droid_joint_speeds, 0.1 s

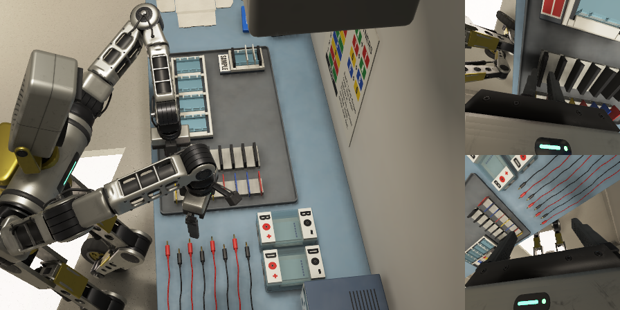R joints 137 1 -126 49 -35 100 -142, 489 -44 332, 0 0 -100, 0 -100 0, 110. L joints -41 113 37 140 -83 73 -3, 287 252 60, 0 0 -100, 92 39 0, 20. Torso joints 330. Base. Camera 748 -671 1559, -16 54 -83, 96 29 0

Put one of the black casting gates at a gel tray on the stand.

[0.00, 0.00, 0.00, 0.00, 0.00, 0.00, 0.00, 0.00, -0.20, 0.05, -0.12, 0.00, -0.27, -0.20, 0.09, 0.82, 0.000, 0.000, 0.000, 0.00]
